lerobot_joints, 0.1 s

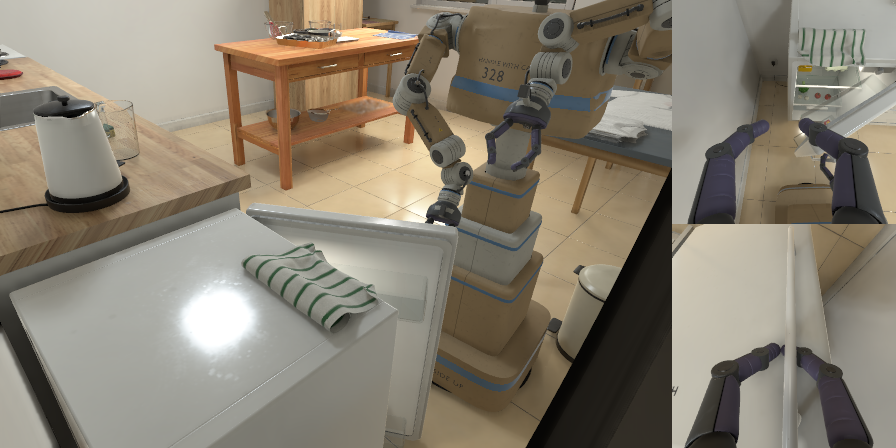R joints 65 -7 -120 65 -28 -49 48, 470 4 731, 66 14 -74, -21 98 0, 0, tips 0 -12 144, 0 4 145. L joints 122 14 -115 116 -70 -24 -80, 499 151 1051, 70 0 -71, 0 -100 0, 34, tips 0 25 146, 0 -25 147. Torso joints 512. Base. Camera 1405 445 1409, -66 -55 -51, -65 76 2
{"right_j1.pos": 64.7, "right_j2.pos": -6.7, "right_j3.pos": -120.3, "right_j4.pos": 65.3, "right_j5.pos": -27.7, "right_j6.pos": -49.0, "right_j7.pos": 47.8, "right_grip.pos": 0, "right_thumb_x.pos": 0.0, "right_thumb_y.pos": -12.3, "right_thumb_z.pos": 144.4, "right_index_x.pos": 0.0, "right_index_y.pos": 3.8, "right_index_z.pos": 145.3, "left_j1.pos": 122.3, "left_j2.pos": 14.4, "left_j3.pos": -115.0, "left_j4.pos": 116.3, "left_j5.pos": -69.8, "left_j6.pos": -24.4, "left_j7.pos": -79.8, "left_grip.pos": 27, "left_thumb_x.pos": 0.0, "left_thumb_y.pos": 25.5, "left_thumb_z.pos": 146.0, "left_index_x.pos": 0.0, "left_index_y.pos": -25.2, "left_index_z.pos": 146.7, "t1.pos": 511.5, "forward.pos": 0.0, "left.pos": 0.0, "turn_left.pos": 0.0}

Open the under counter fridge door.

{"right_j1.pos": 64.7, "right_j2.pos": -6.7, "right_j3.pos": -120.3, "right_j4.pos": 65.5, "right_j5.pos": -27.7, "right_j6.pos": -49.1, "right_j7.pos": 47.9, "right_grip.pos": 0, "right_thumb_x.pos": 0.0, "right_thumb_y.pos": 6.4, "right_thumb_z.pos": 133.8, "right_index_x.pos": 0.0, "right_index_y.pos": -23.3, "right_index_z.pos": 126.2, "left_j1.pos": 122.3, "left_j2.pos": 14.4, "left_j3.pos": -115.0, "left_j4.pos": 116.4, "left_j5.pos": -69.8, "left_j6.pos": -24.4, "left_j7.pos": -79.7, "left_grip.pos": 27, "left_thumb_x.pos": 0.0, "left_thumb_y.pos": 25.5, "left_thumb_z.pos": 146.1, "left_index_x.pos": 0.0, "left_index_y.pos": -26.0, "left_index_z.pos": 146.7, "t1.pos": 511.5, "forward.pos": -2.9, "left.pos": -1.8, "turn_left.pos": -0.1}
